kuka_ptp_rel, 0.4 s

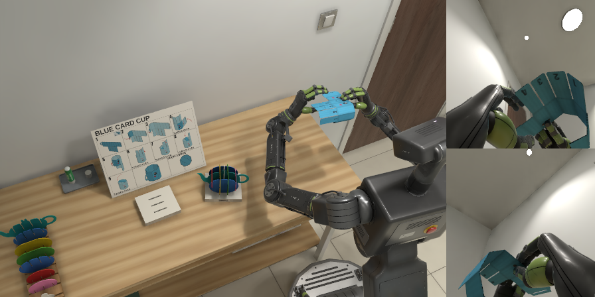R joints 35 21 -30 90 -15 44 95, 499 -13 375, 4 99 12, 26 -13 96, 0, tips 16 44 124, 22 54 125, 5 53 125, -10 42 56, -22 42 51. L joints 46 20 -33 67 -8 67 97, 534 53 366, -12 -98 15, -23 -12 -97, 54, tips 15 -13 125, 24 -82 126, 6 -81 126, -10 -40 64, -22 -39 58. Torso joints 421. Base. Camera -552 822 1643, 59 -20 -79, -28 -96 3

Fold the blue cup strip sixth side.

R: PTP_REL {A1 -0.02, A2 0.02, A3 0.01, A4 0.05, A5 0.01, A6 -0.01, A7 0.00}
R: SET_thumb({thumb_x -1.2, thumb_y -0.9, thumb_z 1.0})
L: PTP_REL {A1 6.87, A2 0.99, A3 0.23, A4 -4.65, A5 0.85, A6 -0.33, A7 4.66}
L: GRIP(83.2)
L: SET_thumb({thumb_x 0.0, thumb_y 1.1, thumb_z 0.2})
L: SET_index({index_x 0.6, index_y -1.8, index_z 0.2})
L: SET_middle({middle_x 0.0, middle_y -2.8, middle_z 0.2})
L: SET_little({little_x 0.7, little_y 0.0, little_z 1.6})
